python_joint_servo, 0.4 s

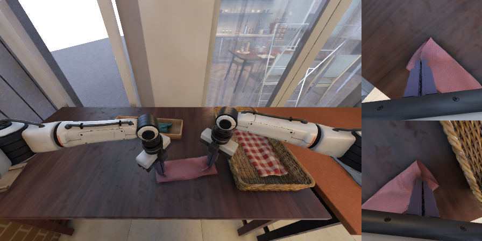R joints 76 36 -87 101 80 -84 -76, 448 -134 37, -1 5 -100, -64 -77 -3, 2. L joints 79 30 -93 106 80 -82 -46, 411 84 34, 0 -4 -100, 85 -53 2, 3. Torso joints 355. Base. Head 0 40. Camera 155 0 534, 77 0 -64, 0 -100 0
right.servo_j([1.329, 0.632, -1.527, 1.758, 1.390, -1.470, -1.322])
right.gripper.move(0.002)
left.servo_j([1.385, 0.528, -1.630, 1.845, 1.388, -1.429, -0.795])
left.gripper.move(0.003)
torso.move(0.355)
base.move(0.000, 0.000, 0.000)
head.move(-0.002, 0.698)

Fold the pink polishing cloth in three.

right.servo_j([1.322, 0.619, -1.558, 1.779, 1.346, -1.477, -1.355])
right.gripper.move(0.022)
left.servo_j([1.380, 0.493, -1.659, 1.844, 1.363, -1.451, -0.815])
left.gripper.move(0.022)
head.move(-0.002, 0.696)
